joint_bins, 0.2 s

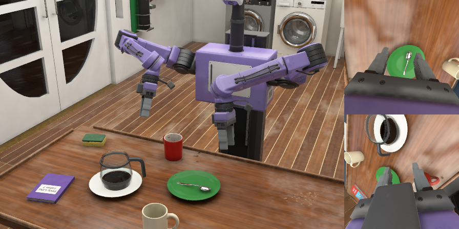R joints 136 60 57 123 65 82 -91, 507 -221 222, 47 2 -88, -70 -60 -39, 50. L joints 128 28 57 104 76 90 129, 515 130 170, 22 19 -96, 97 -3 22, 60. Torso joints 652. Camera 1798 553 897, -81 -41 -41, -44 90 -2

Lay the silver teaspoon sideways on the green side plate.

128 128 128 128 128 128 128 136 129 131 128 131 128 127 129 163 128
